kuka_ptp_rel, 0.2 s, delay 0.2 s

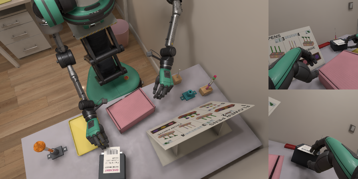R joints 21 6 1 77 -36 -7 60, 690 -268 75, 78 10 -62, 61 -33 72, 26, tips 15 27 125, 23 67 125, 6 68 125, -10 40 66, -22 39 59. L joints 89 46 -105 90 43 -6 72, 619 66 140, 18 -55 -81, -89 26 -37, 19, tips 15 -30 124, 24 -64 125, 6 -64 126, -10 -41 66, -22 -39 60. Torso joints 252. Camera 924 -206 950, -42 21 -88, 51 86 -4

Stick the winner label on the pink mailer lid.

R: PTP_REL {A1 3.42, A2 -1.72, A3 1.76, A4 -4.65, A5 -1.38, A6 1.88, A7 -1.10}
R: GRIP(21.1)
R: SET_thumb({thumb_x 0.0, thumb_y 3.4, thumb_z 0.0})
R: SET_index({index_x 0.0, index_y -2.8, index_z -0.1})
R: SET_middle({middle_x 0.2, middle_y 1.4, middle_z 0.1})
L: GRIP(19.8)
